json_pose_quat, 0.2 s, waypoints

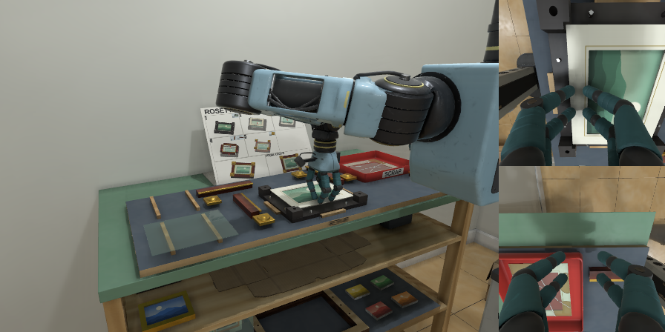R 454 -360 109, 0 0 -100, -100 0 0, 44, tips 19 -30 131, 19 30 131, -19 30 131, -19 -30 131. L 363 149 56, 0 0 -100, 100 -1 0, 10, tips 19 9 130, 19 -17 130, -19 -17 131, -19 9 131. Base. Camera -311 668 416, 87 -38 -31, -41 -91 -2
{"right": {"position": [0.454, -0.360, 0.109], "rotation": [0.002, -0.708, 0.706, 0.000], "gripper": 0.044, "thumb": [0.019, -0.030, 0.131], "index": [0.019, 0.030, 0.131], "middle": [-0.019, 0.030, 0.131], "ring": [-0.019, -0.030, 0.131]}, "left": {"position": [0.363, 0.149, 0.056], "rotation": [0.001, 0.712, 0.703, 0.001], "gripper": 0.010, "thumb": [0.019, 0.009, 0.130], "index": [0.019, -0.017, 0.130], "middle": [-0.019, -0.017, 0.131], "ring": [-0.019, 0.009, 0.131]}, "base": [0.000, 0.000, 0.000]}

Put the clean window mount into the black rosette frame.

{"right": {"gripper": 0.043, "thumb": [0.019, -0.031, 0.131], "index": [0.019, 0.029, 0.131]}, "left": {"position": [0.364, 0.149, 0.056], "rotation": [0.001, 0.712, 0.702, 0.001], "gripper": 0.028, "thumb": [0.019, 0.024, 0.132], "index": [0.019, -0.023, 0.131], "middle": [-0.019, -0.023, 0.132], "ring": [-0.019, 0.023, 0.132]}}
